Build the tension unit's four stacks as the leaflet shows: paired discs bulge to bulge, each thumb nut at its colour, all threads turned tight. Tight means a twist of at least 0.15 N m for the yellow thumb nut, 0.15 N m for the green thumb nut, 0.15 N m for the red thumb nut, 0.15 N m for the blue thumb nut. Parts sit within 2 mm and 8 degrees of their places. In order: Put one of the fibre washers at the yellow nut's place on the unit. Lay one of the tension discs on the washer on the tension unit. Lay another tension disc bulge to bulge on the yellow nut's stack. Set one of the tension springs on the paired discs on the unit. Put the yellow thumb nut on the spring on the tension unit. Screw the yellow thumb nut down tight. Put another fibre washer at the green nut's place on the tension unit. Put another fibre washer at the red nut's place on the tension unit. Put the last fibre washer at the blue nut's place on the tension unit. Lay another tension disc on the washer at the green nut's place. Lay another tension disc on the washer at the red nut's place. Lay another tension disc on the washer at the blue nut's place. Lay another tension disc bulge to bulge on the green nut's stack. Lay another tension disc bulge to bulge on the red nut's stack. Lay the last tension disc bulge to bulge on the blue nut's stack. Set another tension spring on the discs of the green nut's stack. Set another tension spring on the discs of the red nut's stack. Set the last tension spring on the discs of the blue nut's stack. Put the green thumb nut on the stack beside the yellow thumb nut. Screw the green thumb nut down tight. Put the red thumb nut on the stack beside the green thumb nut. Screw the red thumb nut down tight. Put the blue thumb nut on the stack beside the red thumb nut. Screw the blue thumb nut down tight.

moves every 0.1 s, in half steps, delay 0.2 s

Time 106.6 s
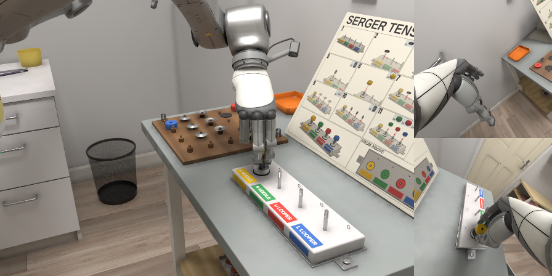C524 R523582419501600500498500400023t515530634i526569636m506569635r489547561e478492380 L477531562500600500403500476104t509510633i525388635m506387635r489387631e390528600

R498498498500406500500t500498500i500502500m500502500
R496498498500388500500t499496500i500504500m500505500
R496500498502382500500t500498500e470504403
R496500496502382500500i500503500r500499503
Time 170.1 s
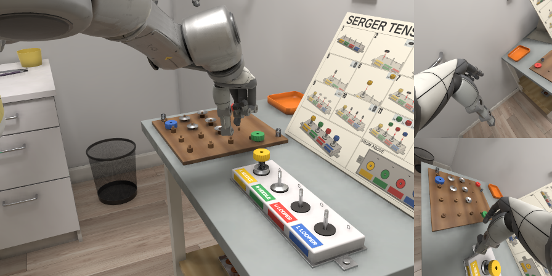C524 R512578439505600500538498592019t516526622i517576624m506547580r489543571e464500340 L477531562500600500403500476104t509510633i525388635m506387635r489387631e391528600

R441518609500496502500e554528582
R444518603502496504500e548528582
R450516592502496504500
R459514576502496502500
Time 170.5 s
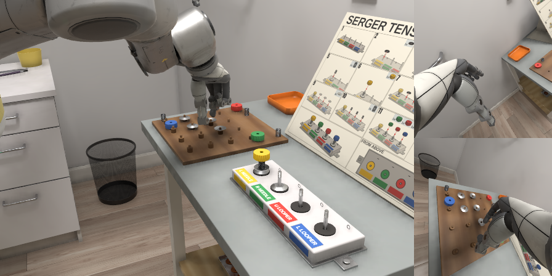C524 R498583464502600500534500594019t516526622i517576624m506547580r489543571e475503355 L477531562500600500403500476104t509510633i525388635m506387635r489387631e391528600

R467514558
R478516535502498500500
R489518517
R496514504
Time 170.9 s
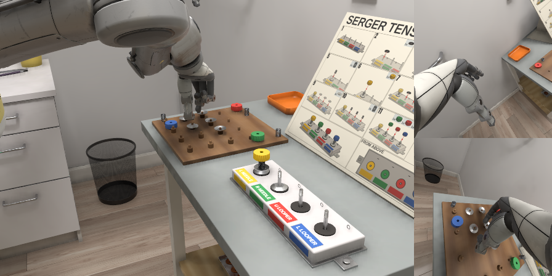C524 R491586479500600500532500595019t516526622i517576624m506547580r489543571e481508369 L477532563500600500403500476104t509510633i525388635m506387635r489387631e390528600

hold
hold
hold
hold
